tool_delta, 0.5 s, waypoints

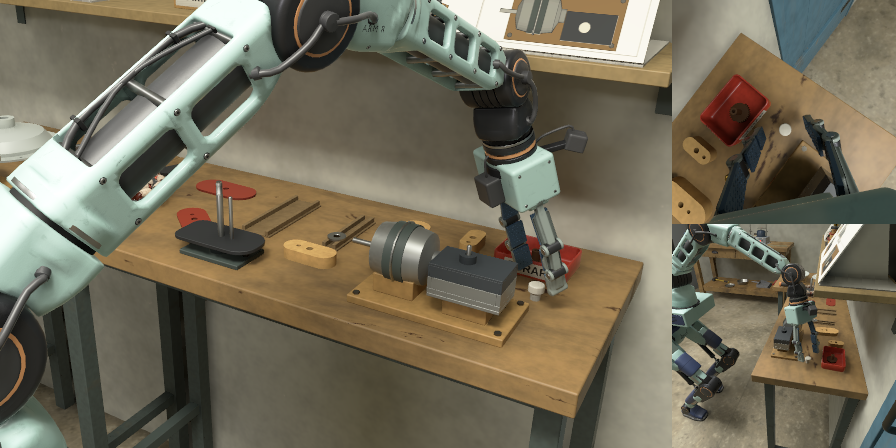R 282 461 931, 33 94 13, 36 0 -93, 67. Base. Camera 511, 1 40 92, 100 -2 0

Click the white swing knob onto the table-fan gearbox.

R492500522499500500477 B501500500
